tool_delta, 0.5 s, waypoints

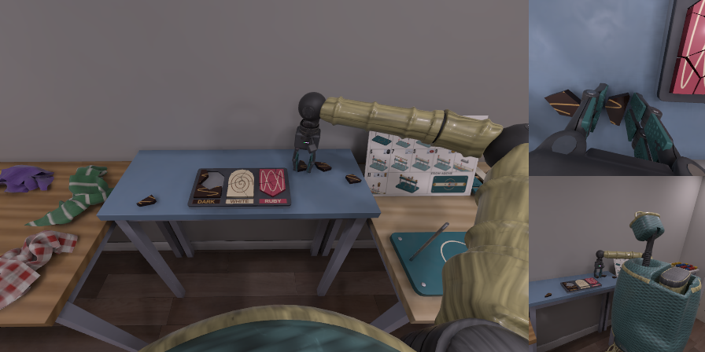R 146 542 631, -1 100 -1, -97 0 23, 41. Head -16 44. Camera 569, 0 69 72, 100 0 0

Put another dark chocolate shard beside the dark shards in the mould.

R500500500500500500487
